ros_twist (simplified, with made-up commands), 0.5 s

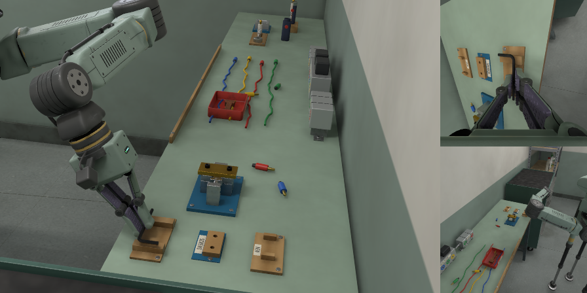R 282 -530 36, 32 -38 -87, -56 66 -50, 4. Base. Camera -143 -1152 543, 62 65 -44, 74 -67 6

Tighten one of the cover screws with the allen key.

twist: {linear: {x: 0.043, y: 0.009, z: 0.155}, angular: {x: 0.01, y: 0.66, z: 0.76}}
gripper: {position: 0.000}
cmd_vel: {linear: {x: 0.000, y: 0.000}, angular: {z: 0.000}}
